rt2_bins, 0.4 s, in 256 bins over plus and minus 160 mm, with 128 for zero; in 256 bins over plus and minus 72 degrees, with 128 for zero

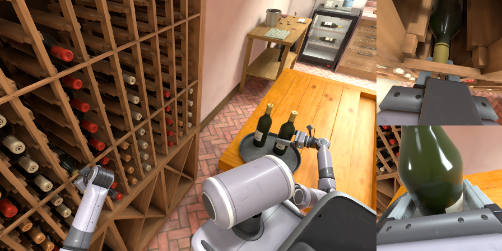R 297 -660 909, 94 30 -17, 30 -95 0, 94. L 578 326 1068, 73 22 -64, 28 -96 -1, 30. Camera -59 330 1781, 58 -48 -66, -64 -77 0

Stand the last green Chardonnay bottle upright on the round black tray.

0 104 120 173 128 128 128 1 108 122 128 128 128 128 205
